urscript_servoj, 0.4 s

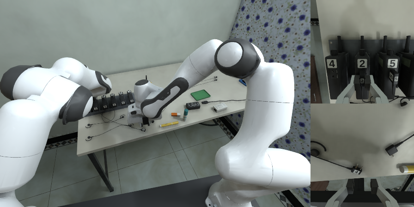R joints -16 39 48 124 -37 42 -123, 495 -59 47, -14 0 -99, 1 -100 0, 30. L joints -138 -45 145 102 38 30 -185, 750 256 84, 26 4 -97, 14 -99 0, 8. Camera -83 -15 760, 72 -13 -68, -18 -98 0
servoj([-0.2780, 0.6737, 0.8366, 2.1657, -0.6494, 0.7339, -2.1420]) # right
rq_move(158) # right
servoj([-2.4068, -0.7914, 2.5261, 1.7761, 0.6576, 0.5169, -3.2290]) # left
rq_move(229) # left

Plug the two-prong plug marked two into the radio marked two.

servoj([-0.2777, 0.6745, 0.8363, 2.1648, -0.6494, 0.7343, -2.1423]) # right
servoj([-2.4167, -0.8114, 2.5410, 1.7717, 0.6709, 0.5014, -3.2368]) # left
rq_move(254) # left
